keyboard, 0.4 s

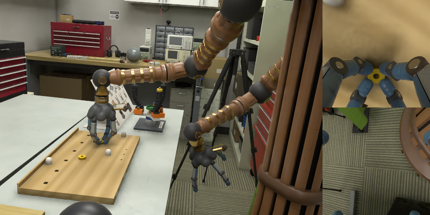R 289 691 1278, 43 85 30, -66 52 -54, 195, tips 0 -110 179, 109 0 179, 0 109 179, -109 0 179. L -236 530 1227, 0 100 0, 92 0 -38, 22, tips 0 21 177, 21 0 177, 0 -21 177, -21 0 177. Base. Camera 1311, 2 28 96, 100 -7 0

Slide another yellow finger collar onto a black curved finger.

L> r12 x15
